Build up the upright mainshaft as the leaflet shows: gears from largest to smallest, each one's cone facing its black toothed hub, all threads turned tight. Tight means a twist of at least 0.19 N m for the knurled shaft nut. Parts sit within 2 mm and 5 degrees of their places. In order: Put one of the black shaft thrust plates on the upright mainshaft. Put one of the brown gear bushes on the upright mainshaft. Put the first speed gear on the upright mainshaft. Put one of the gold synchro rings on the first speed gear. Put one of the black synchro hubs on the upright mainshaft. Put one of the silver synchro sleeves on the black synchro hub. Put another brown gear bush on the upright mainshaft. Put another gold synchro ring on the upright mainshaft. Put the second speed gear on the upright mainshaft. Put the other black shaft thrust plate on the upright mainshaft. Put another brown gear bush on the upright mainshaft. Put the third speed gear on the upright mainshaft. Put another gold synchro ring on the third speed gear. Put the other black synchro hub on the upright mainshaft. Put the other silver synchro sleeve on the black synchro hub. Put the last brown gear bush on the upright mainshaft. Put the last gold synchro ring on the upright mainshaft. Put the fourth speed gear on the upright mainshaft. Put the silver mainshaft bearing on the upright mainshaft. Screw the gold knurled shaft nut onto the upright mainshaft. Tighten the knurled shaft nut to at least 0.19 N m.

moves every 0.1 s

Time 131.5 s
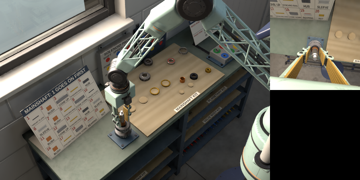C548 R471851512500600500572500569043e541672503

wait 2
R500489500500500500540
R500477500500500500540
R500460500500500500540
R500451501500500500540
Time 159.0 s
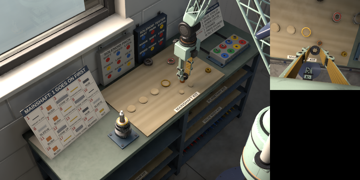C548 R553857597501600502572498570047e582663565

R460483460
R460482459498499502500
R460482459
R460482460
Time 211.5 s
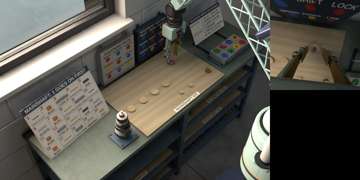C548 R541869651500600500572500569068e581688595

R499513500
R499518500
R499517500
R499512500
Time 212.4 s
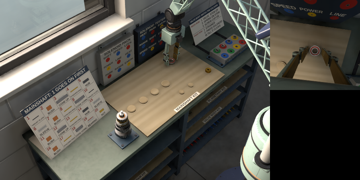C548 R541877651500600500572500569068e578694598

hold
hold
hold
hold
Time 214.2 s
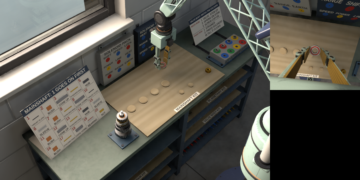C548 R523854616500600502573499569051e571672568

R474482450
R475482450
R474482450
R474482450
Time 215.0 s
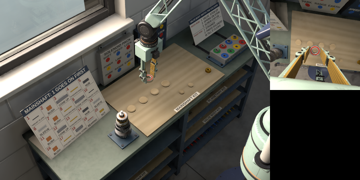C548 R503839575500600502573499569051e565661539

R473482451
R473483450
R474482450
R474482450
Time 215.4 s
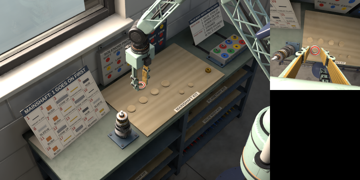C548 R492832555500600502573499569051e563658525

R474482450
R473483450
R473483450
R473485450
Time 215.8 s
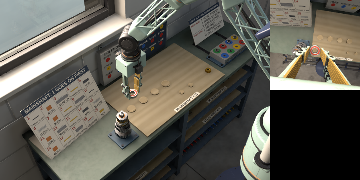C548 R482825534500600501573499569051e561656512

R474488451
R477497456
R480503464
R486508475
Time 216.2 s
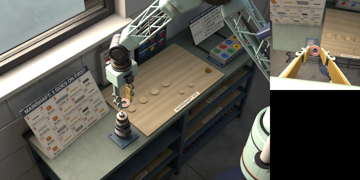C548 R473823516501600502572499569051e557657503

R491508484
R495506492
R497504496
hold
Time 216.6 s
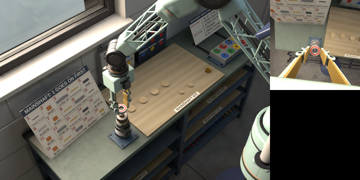C548 R470825512500600500572500569051e555659501

hold
R500500500
hold
hold
R500508500
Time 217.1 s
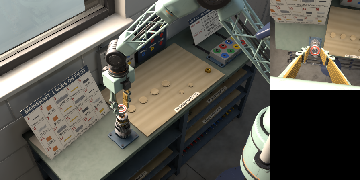C548 R470826512500600500572500569051e555659501

R501515500
R500519500
R501514500
R500511500
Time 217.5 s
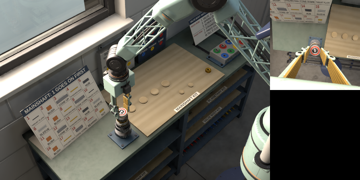C548 R470833512500600500572500569051e551662501

R500510500
R500509500
R500507500
hold
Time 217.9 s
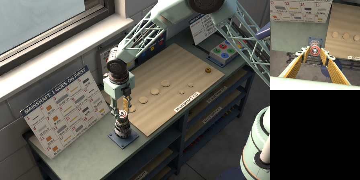C548 R470836512500600500572500569051e549664502

R500501500
hold
hold
R500500500
hold
hold
hold
R500500500500500500513
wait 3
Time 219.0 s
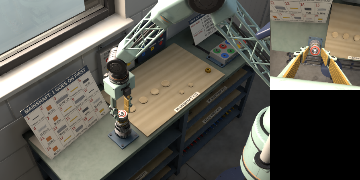C548 R470836512500600500572500569064e549664502

hold
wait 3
R500491500
R502480501500499500500
R510468509500497500500
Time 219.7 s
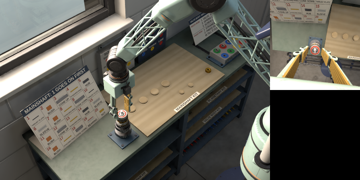C548 R471832512500600500572500569064e551662501

R519465518500495500500
R531475529500491500500
R539491536500488499488
R542505540500486499500
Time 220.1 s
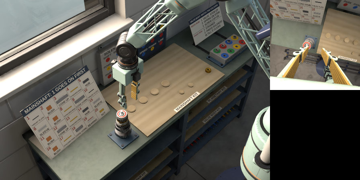C548 R482822522499600500564501577064e563653506

R543509540500485499500
R543511539501485499500
R543514540501485498500
R543516539501485498500
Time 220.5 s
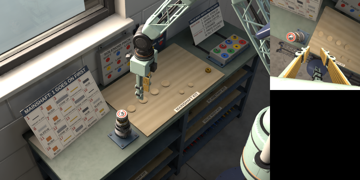C548 R499827538498600499546502589052e570650516

R542516539501485498500
R542515539502486499500
R542516539502486499500
R543516539502485498500
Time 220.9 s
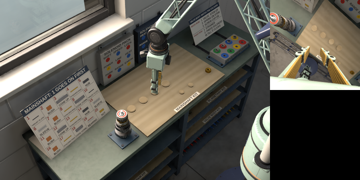C548 R516833555498600499526501596052e576650527

R542516539502485498500
R542517539501486498500
R543517539501486499500
R542516539502485499500
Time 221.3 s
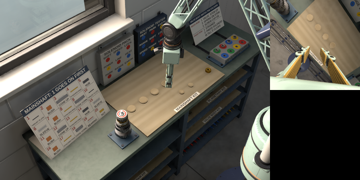C548 R533839571499600498506502600052e581651540

R542516539502485499500
R542516539502485498500
R543517539502486498500
R542516539502486498500
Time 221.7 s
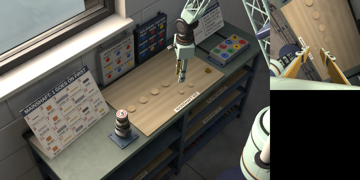C548 R550846586499600499484501599052e587654553

R542516539502485499500
R542517540502485499500
R543516539502485498500
R542517539502485498500
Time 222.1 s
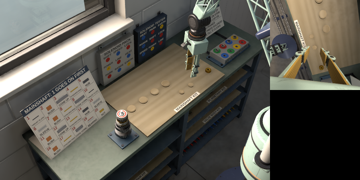C548 R567852602498600499464500593052e595658568

R542517540502485498500
R543516540501486499500
R542516539501486499500
R541518538502486498500
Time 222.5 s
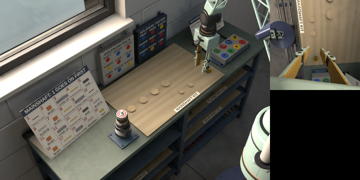C548 R584858618498600498445501584052e605664582

R538520535502486498500
R529519527502489498500
R520518518502492499500
R509514509502495499500
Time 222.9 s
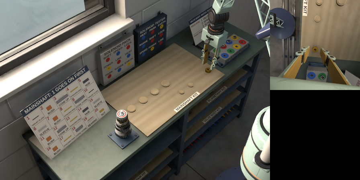C548 R596866630499600499433500574052e612670594

R505511505
R501505501
hold
hold
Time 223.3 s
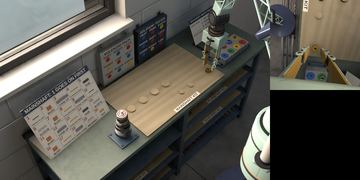C548 R597869631499600499431500573052e612672596

R500506501501499499500
R500513501
R499518501
R500518500
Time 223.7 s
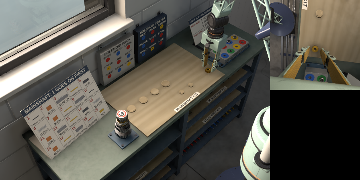C548 R597873631500600500431500572052e610676598

R500513500
R500509500
hold
hold
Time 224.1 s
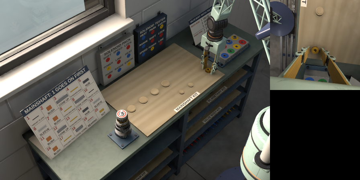C548 R597877631500600500431500572052e609679601

hold
R500500500500500500476
hold
hold
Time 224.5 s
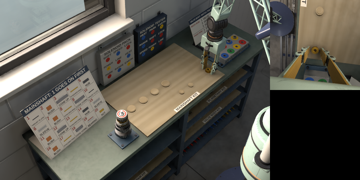C548 R597877631500600500431500572048e609679601

hold
hold
hold
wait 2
R500489500500500500490
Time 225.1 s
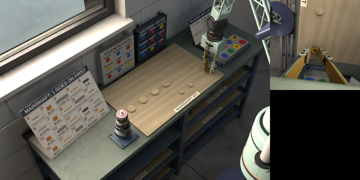C548 R597877631500600500431500572035e609679601

R498479498
R488469488500496500500
R475469478500491500500
R465473468500486499500
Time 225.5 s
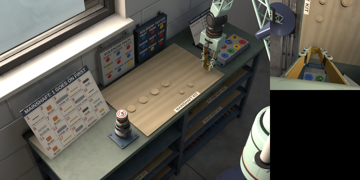C548 R592867627500600501427499568035e608670592

R460480463499483500500
R458485462499482500500
R458485460498482501500
R457484460498482501500
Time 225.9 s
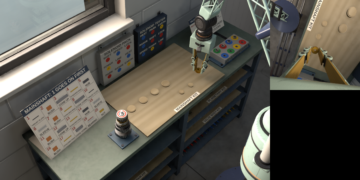C548 R575859611501600502412500548035e596663576

R457485461498482501500
R458485461498482501500
R458485461498482501500
R457485460498482502500
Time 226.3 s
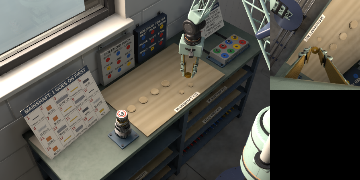C548 R558853595501600502403501524035e587658562

R457485460498482501500
R458485460498482501500
R457485461498482501500
R457485461498482502500
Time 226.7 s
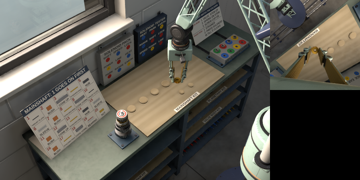C548 R541846579501600502400501499035e580655547

R457485461498482501500
R457485460498482501500
R456485461498482501500
R457485461498482502500
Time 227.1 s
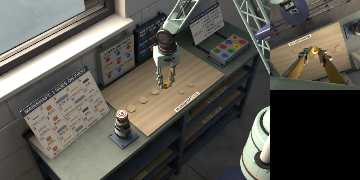C548 R524840563501600502404502473035e574653533

R456485461498482502500
R457485460498482501500
R456484460498482501500
R456485461498482501500
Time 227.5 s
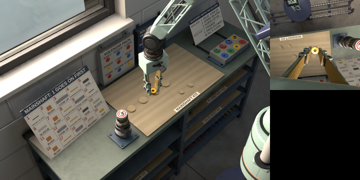C548 R507834547501600502413502450035e569652521

R457485461498482501500
R457485461498482501500
R457485460498482501500
R456487460498482502500
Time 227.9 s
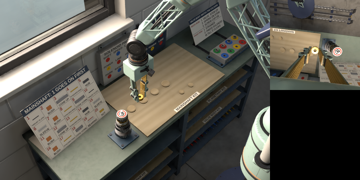C548 R490827531501600502429502430035e564653511

R457490461498482502500
R461495465498484501500
R467499471498487501500
R477504480498491501500
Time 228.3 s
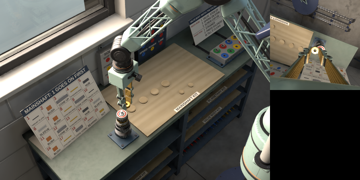C548 R474824516501600501446502416035e557657503

R485505487499494502500
R491504493499496502500
R495503496
R497502498
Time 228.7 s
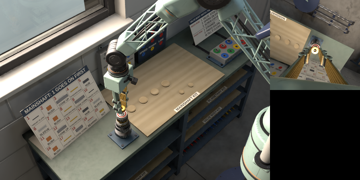C548 R470826512500600500452500412035e554659501

hold
hold
hold
R501505500
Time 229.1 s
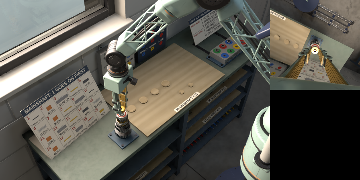C548 R470826512500600500452500412035e554659501

R501510500
R500512500
R500509500
R500505500
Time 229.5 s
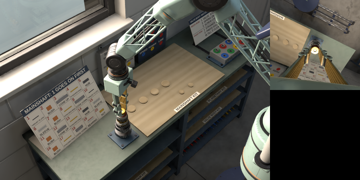C548 R470830512500600500452500412035e552661501

hold
hold
R500501500500516500500
R500501500500533500500
R500501500500542500500
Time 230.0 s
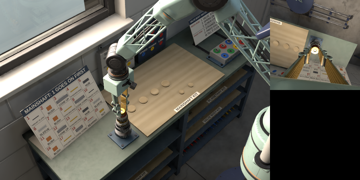C548 R470830512500600500434500425035e552661501

R500501500500543500500
R499501500500543500500
R499501499500542500500
R499501499500542500500
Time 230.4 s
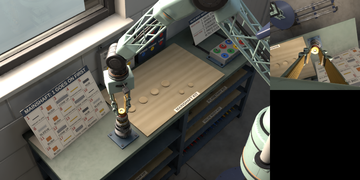C548 R470830512500600500403500475035e552661501

R499501499500543500500
R499501499500543500500
R498501499500544500500
R498501499500544500500
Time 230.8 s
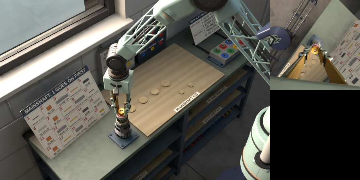C548 R470830512500600501407500535035e552661501

R498501499500544501500
R498501499499544501500
R497501500499544501500
R497501500500545501500
